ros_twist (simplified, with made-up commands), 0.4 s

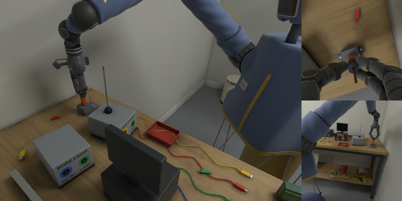R 916 -85 123, 2 -6 -100, 39 -92 6, 16, tips 0 -20 176, 15 19 178, -15 19 177. Base. Camera 715 666 552, -13 -83 -55, -99 13 3

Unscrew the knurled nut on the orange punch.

twist: {linear: {x: 0.005, y: -0.001, z: 0.001}, angular: {x: -0.02, y: -0.01, z: -1.09}}
gripper: {position: 0.024}
thumb: {thumb_x: 0.000, thumb_y: -0.010, thumb_z: 0.000}
index: {index_x: 0.000, index_y: 0.010, index_z: 0.000}
middle: {middle_x: 0.000, middle_y: 0.011, middle_z: 0.002}
cmd_vel: {linear: {x: 0.000, y: 0.000}, angular: {z: 0.000}}
